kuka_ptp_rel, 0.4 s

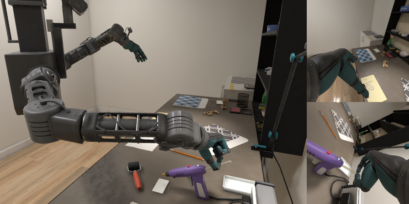R joints 31 82 -29 65 121 -45 -88, 572 -697 143, 47 -29 -84, 73 66 18, 0, tips 18 34 107, 20 51 107, 7 45 64, -10 42 58. L joints 115 40 -85 110 -112 100 -53, 558 130 386, 42 -32 -85, -61 -80 0, 96, tips 15 12 123, 21 -106 124, 4 -106 125, -13 -107 122. Torso joints 367. Base. Camera 189 -1173 514, 31 91 -29, 95 -32 0

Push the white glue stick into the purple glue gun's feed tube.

R: PTP_REL {A1 19.84, A2 -12.79, A3 -3.27, A4 -18.80, A5 -13.47, A6 -22.16, A7 -3.36}
R: SET_index({index_x -0.4, index_y 1.0, index_z 0.7})
L: PTP_REL {A1 0.00, A2 0.02, A3 0.00, A4 0.06, A5 0.02, A6 0.02, A7 0.04}
